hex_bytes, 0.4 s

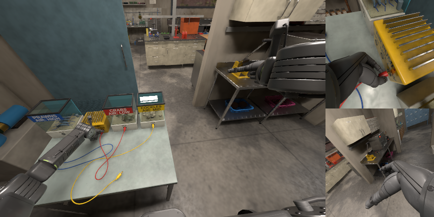R 265 154 347, -28 47 84, 96 10 26, 81, tips 13 -10 103, 18 89 104, 3 90 105, -11 90 102, -24 88 86. L -432 641 439, 36 73 58, 86 -50 9, 6, tips 14 -25 104, 13 -50 106, 6 -38 53, -8 -36 47, -18 -35 43. Base. Camera 684, 0 68 73, 100 0 0

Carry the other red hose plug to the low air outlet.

7FF7FF7FB80080080000080080080080080080080080080080080080080080080079680C7D9812A037E7DD17F78388037F17C280380080680E8008008007FE80780D800800800
